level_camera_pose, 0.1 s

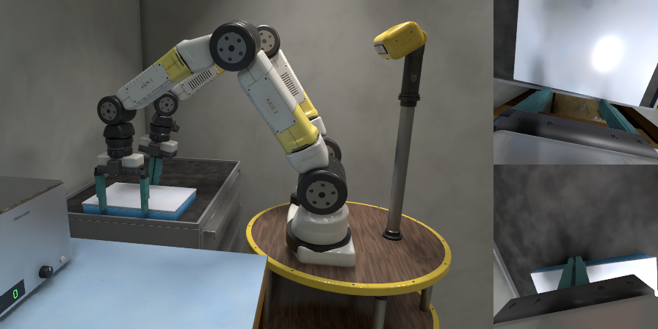R -293 392 1228, -17 98 4, 97 18 -17, 4. L -324 394 1009, 0 100 -1, 98 -1 -18, 110. Camera 435, 1 26 97, 100 -2 0
R427598557483598504597518483004 L419599502500600499598499482110

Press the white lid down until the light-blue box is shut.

R427598559482598503597518483007 L419598500500600500598500482110
